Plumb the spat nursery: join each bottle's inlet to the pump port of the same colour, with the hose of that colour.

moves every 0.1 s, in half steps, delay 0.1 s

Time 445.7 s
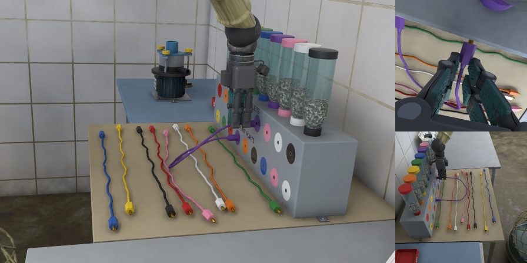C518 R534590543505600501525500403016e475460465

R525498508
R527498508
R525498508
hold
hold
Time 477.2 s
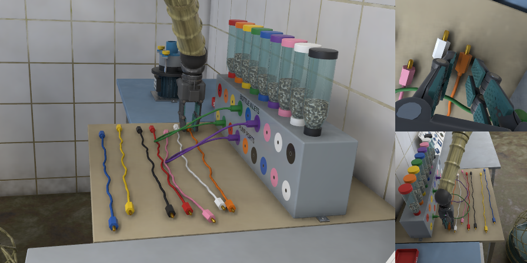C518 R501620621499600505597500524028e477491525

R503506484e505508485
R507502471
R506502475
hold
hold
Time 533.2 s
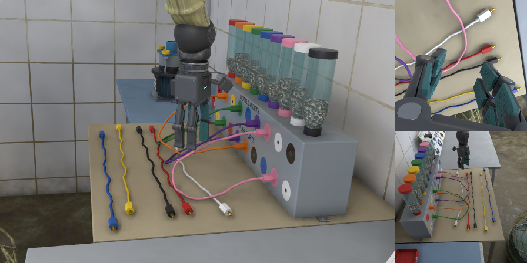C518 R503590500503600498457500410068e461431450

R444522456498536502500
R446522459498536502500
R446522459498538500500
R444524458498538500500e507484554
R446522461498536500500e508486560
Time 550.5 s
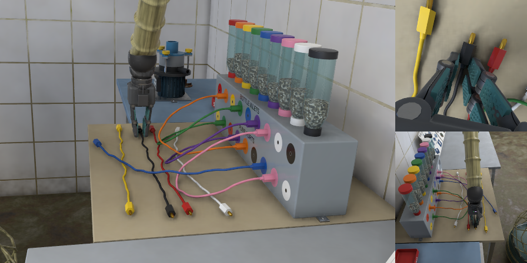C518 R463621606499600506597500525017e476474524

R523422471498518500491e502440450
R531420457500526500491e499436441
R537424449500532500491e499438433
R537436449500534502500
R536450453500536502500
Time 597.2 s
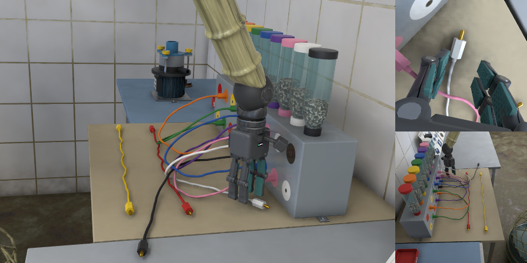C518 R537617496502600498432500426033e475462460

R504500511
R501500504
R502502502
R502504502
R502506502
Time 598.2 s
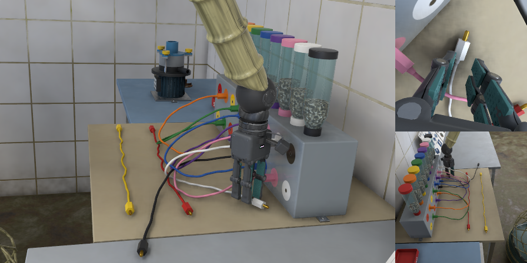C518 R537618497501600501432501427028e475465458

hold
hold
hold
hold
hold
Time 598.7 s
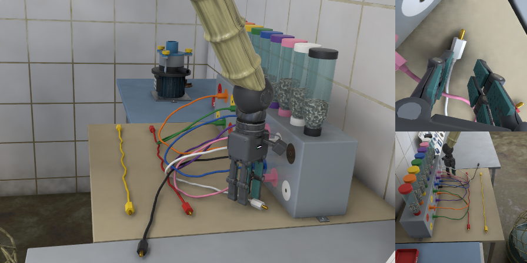C518 R536618495501600500432501427035e475464458

R496514497494500497500
R498522498491500494500e509502534
R496522497492500497500e508510524
R495522493498502502479e505512509
R493522491e504514503
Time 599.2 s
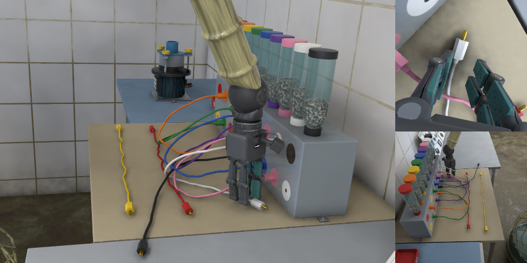C518 R536619496506600497432502426034e475462462

R493520491497500504500e504516501
R491522490e504518501
R493518493
R493502491
R495488491499498506500
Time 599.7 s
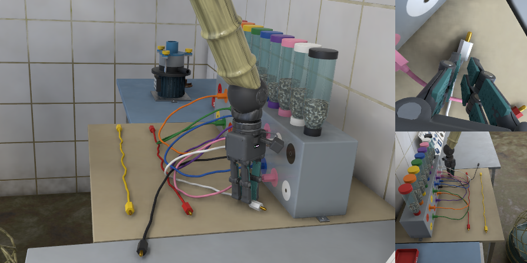C518 R536619496506600497432502426014e475462463

R497484493499486504500
R500482498500472500485
R501486496500466500500
R501490494500464500500e493504470
R501492492500462500500e493506468
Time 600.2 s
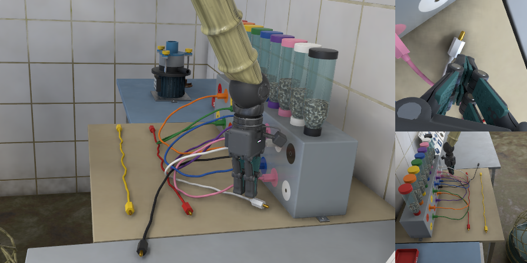C518 R536615494505600498449500414000e474460458

R502490490500462500500e493504470
R502488490500464500500e491504468
R502488490500464500500e489506466
R502488490500464500500e491508468
R504490490500464500500e491506470
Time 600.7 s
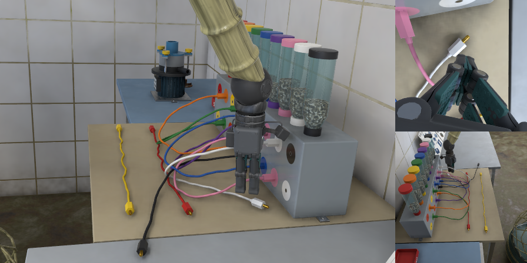C518 R537612491505600499482500402000e471461449

R504492490500462500500e490506472
R503492492500462500500e492510474
R503494494500464498500e494512477
R505498495500466498500
R512506498500478500500
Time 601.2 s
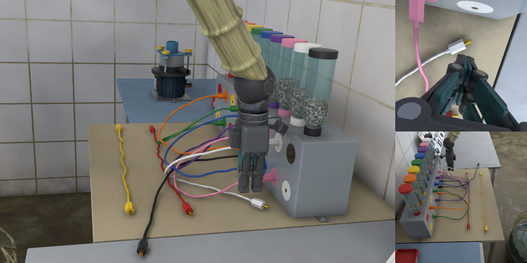C518 R538611489506600501513500401000e469463442

R518514501500490500500
R514510502
R504504501
hold
hold
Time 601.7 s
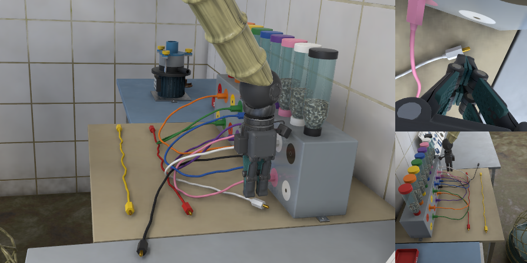C518 R541613488505600502524500403000e470467442

R500498502
hold
R500488502
R500470500
R500444502e486468484
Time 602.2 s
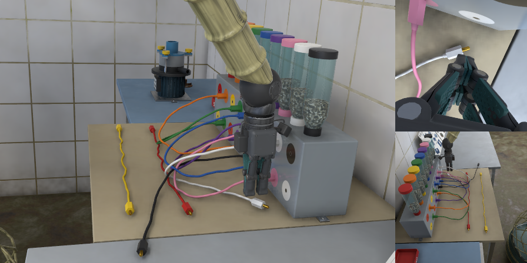C518 R541611489506600502524500403000e469467441

R497418504e480454476
R497420504500508500540e481454481
R497452504498520502540
R500484502498528502540
R502498502500534500540
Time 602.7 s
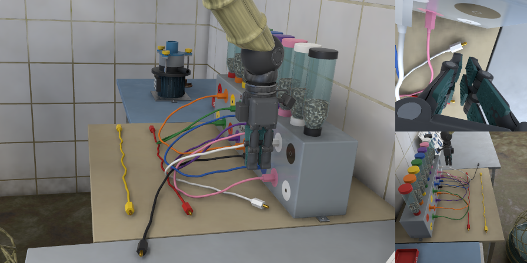C518 R540595489506600501514500401021e466456438

R500500500500536500535
R498498500500536500500e504492515
R498496502500536500500
R498498502500534500500
R500498502500534500500
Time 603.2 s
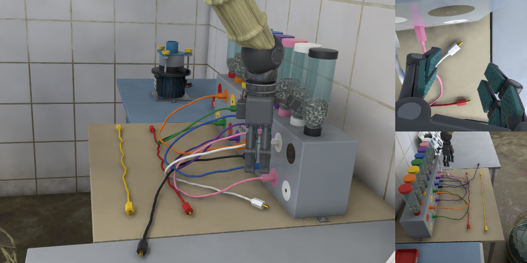C518 R541595489506600499481500402069e466453442

R500498502500536502500
R500498502500536500500e503490517
R498500500498536500500
R498498500498536500500
R500498502500536500500e503492517
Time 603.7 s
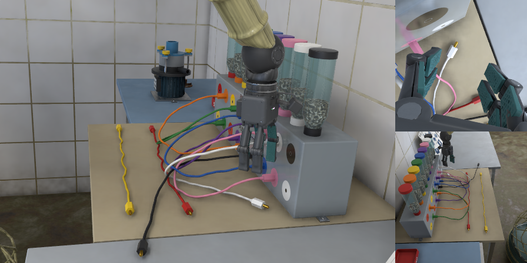C518 R541595489505600497449500414069e468450448

R498512502500530500500
R497534504500520500500
R499558504500510500500
R500574502e521554518
R495578505e520556515
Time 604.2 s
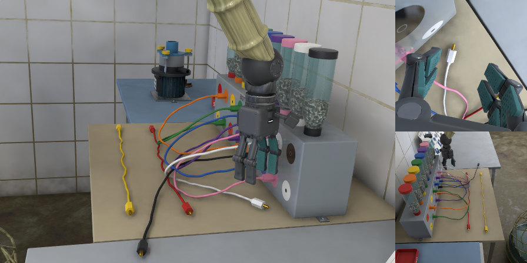C518 R541604490504600496433500426069e471453454

R486568512
R477546518
R471520526
R476502524
R486498512
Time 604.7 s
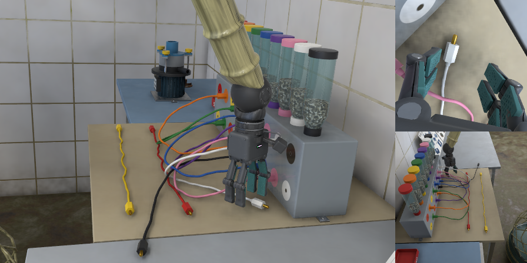C518 R537617493504600496433500426069e475461460

hold
hold
hold
hold
hold
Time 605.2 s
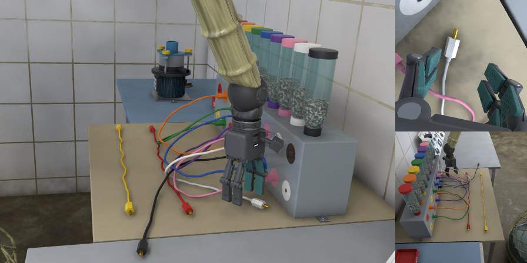C518 R535617494504600496433500426069e475460461

R498496502
hold
R498498502
hold
hold
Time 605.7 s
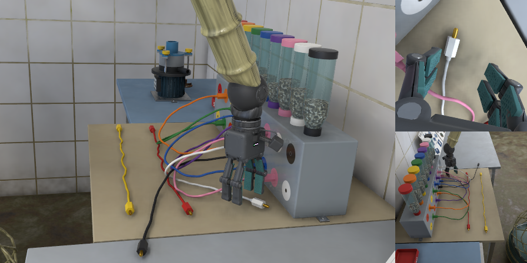C518 R535617494504600496433500426069e475460461

hold
R503498509502500502460
R510498516503500505460
R513498518505500507460
R514500516505500505474
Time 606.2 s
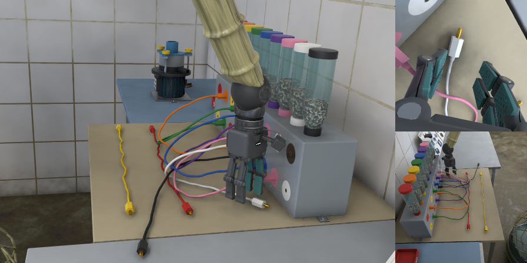C518 R536617497502600498433500426041e475462460

R509502510
R503500505
R499502504500500502500
R500504502
R500506502
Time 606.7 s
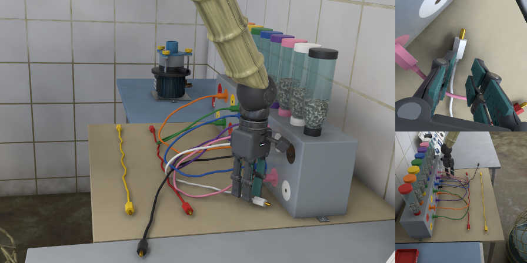C518 R538618498500600500433500426028e475465459

R500508500
R495506495e499506494
R489506490
R486506488
R486506488498500502507
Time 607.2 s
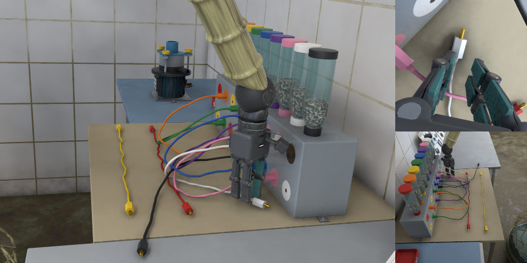C518 R537618497500600501433501426027e475465457

hold
R494506497
hold
hold
hold
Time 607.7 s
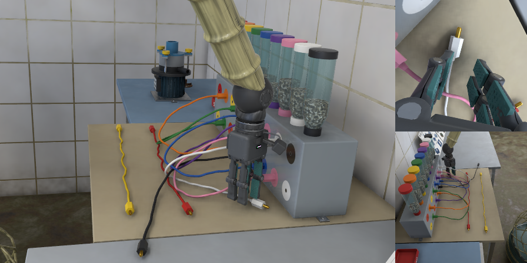C518 R536618496501600500433501426034e474464457

R498514500494500497500
R498522500491500492500
R496522497
R495522495498500502479
hold
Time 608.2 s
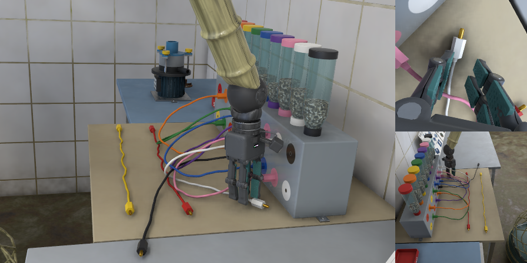C518 R536619497506600497433502425034e475462462

hold
hold
R493520493
R493506491
R493490491497500506500
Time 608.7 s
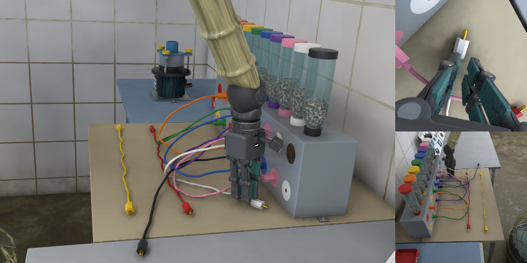C518 R536618497506600497434502425015e475462462

R497484491497486504500e493492481
R499482496498472502486e493500470
R499486496500466502500e493502470
R501488494500464502500e494502475
R503490492500464500500e493504470
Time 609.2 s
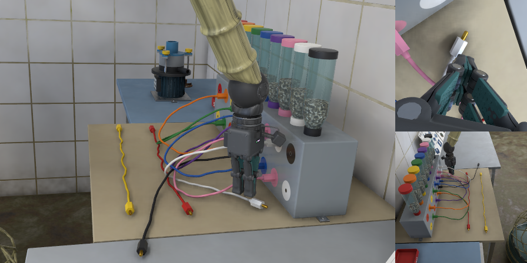C518 R535615494505600497450500413000e474461457

R503490492500464500500e491504468
R502488488500464500500e491506468
R502486488500464500500e489502468
R502488488500464500500e489504468
R504490488500464500500
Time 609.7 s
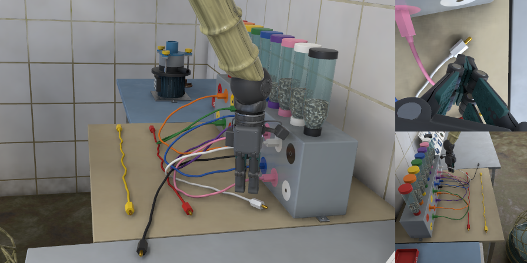C518 R536612491505600499482500402000e471462449

R504492490500464500500
R503494494500464498500
R503496494500464500500
R505498495500466500500
R512506498500478500500e498522486
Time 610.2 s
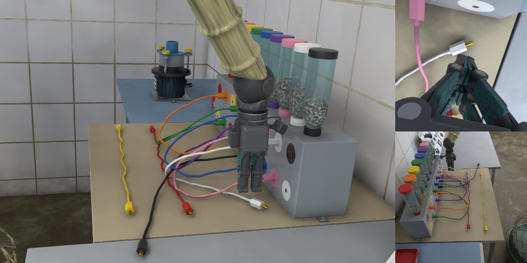C518 R537611489505600501513500401000e469463442

R520514499500490500500e504526499
R516510501e504516503
hold
hold
hold
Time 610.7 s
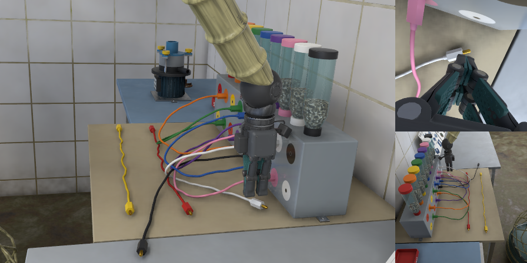C518 R541613489505600501524500403000e469468441

hold
hold
R500502500
hold
R500500500
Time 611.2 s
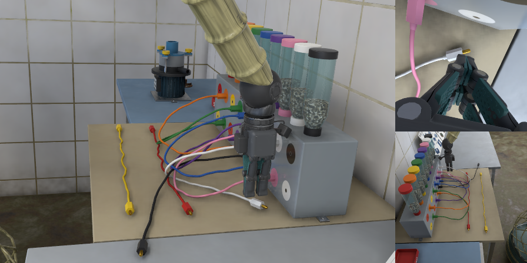C518 R541613488505600501524500403000e469468441

hold
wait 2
R500480502
R500456502
R500426502
R496414501500502500540e478450476
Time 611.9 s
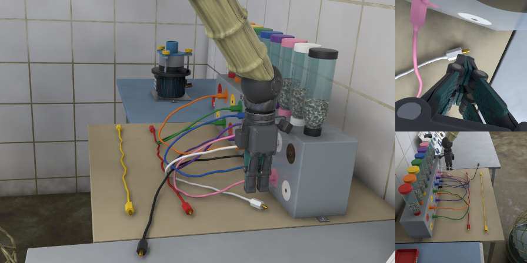C518 R541609489505600501524500403000e469465440

R497436504500512500540e484462485
R497470504500524500540e495476503
R501492504500532502540e502484514
R502498502500536502533e503488517
R498498502500536500500
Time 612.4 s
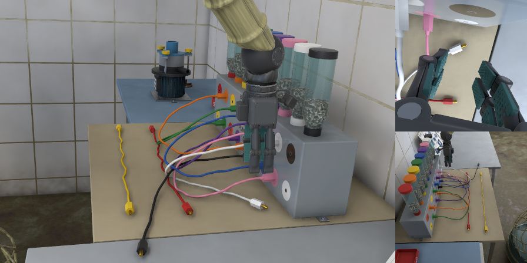C518 R541595489505600501508500400052e466456438

R498496502498536500500
R498498502498536500500e505490517
R500498502500534500500
R500500500500534500500
R500498500500536500500
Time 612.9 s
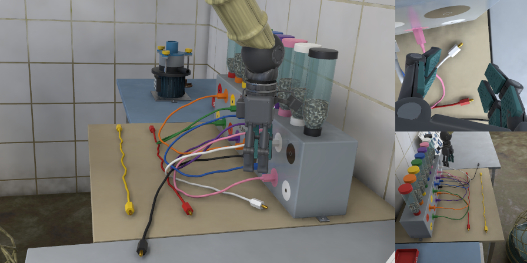C518 R541595489505600499474500403070e467452443

R498498502500536500500
R499498504500534500500
R500498502500534500500e503494517
R500502502500534500500
R498522502500526500500
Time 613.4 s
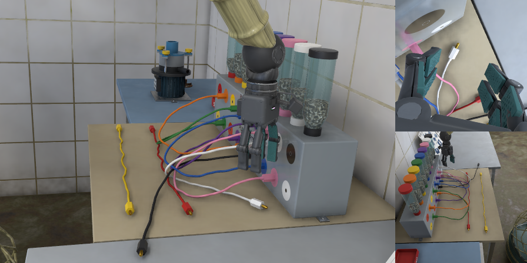C518 R541595489505600497444500417070e468450448

R497546504498516500500e517528521
R497568504
R497578504500502500500
R491576507
R481562515
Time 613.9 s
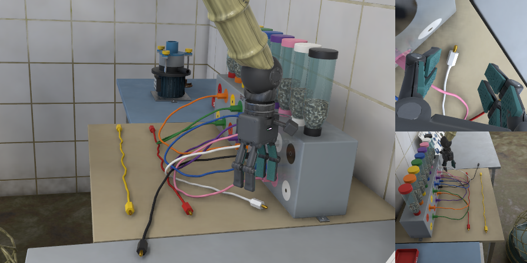C518 R541609490504600496433499426070e472458454

R474534522
R471508526e503494517
R481498517
R493498507
hold
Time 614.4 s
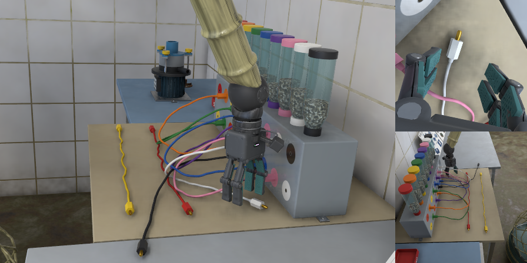C518 R535617494504600496433500426070e475461460

hold
hold
hold
R498496502
R498496502
